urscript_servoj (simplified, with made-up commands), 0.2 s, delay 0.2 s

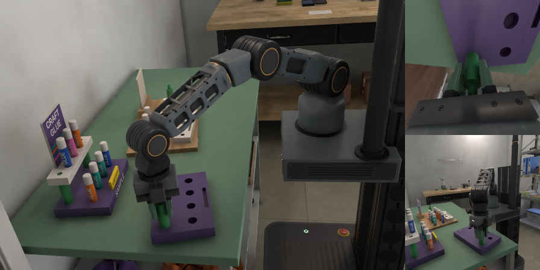R joints -49 57 52 0 70 121, 461 462 80, 0 0 -100, -95 -30 0, 25. Torso joints 465. Base. Camera 197 1151 678, 18 -85 -49, -98 -15 -10
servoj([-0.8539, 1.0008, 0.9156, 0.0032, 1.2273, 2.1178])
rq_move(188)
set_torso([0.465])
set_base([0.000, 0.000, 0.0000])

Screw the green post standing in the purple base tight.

servoj([-0.8536, 0.9962, 0.9250, -0.0031, 1.2164, 2.6125])
rq_move(201)
set_base([0.000, 0.000, -0.0003])
